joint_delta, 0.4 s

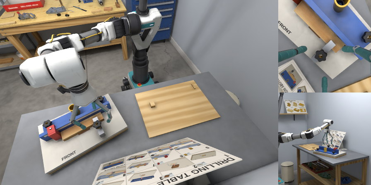R joints 122 59 -84 66 -93 110 69, 648 -459 132, 3 -3 -100, -45 89 -4, 101, tips 0 -57 200, 49 28 200, -49 28 199. Torso joints 164. Base. Camera 963 -364 654, -57 20 -79, 36 93 -2

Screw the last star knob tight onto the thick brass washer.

R554562533665486511425509t500497500i504502500m496502500
